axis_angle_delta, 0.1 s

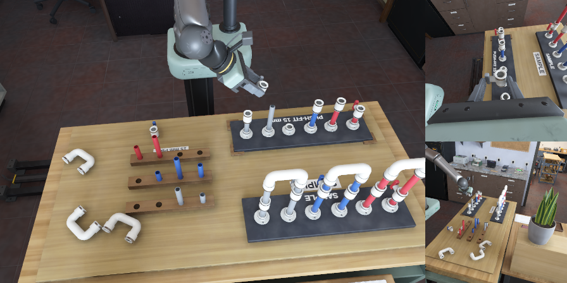R 453 164 213, -6 69 -72, 100 5 -4, 45. Base. Camera 1077 13 803, -60 2 -80, 8 100 -4

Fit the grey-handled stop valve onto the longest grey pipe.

position: 0.6 2.2 -0.7; rotation: 0.99 -0.08 0.11 8.9; gripper: 3.5
base: 0.0 0.0 0.0
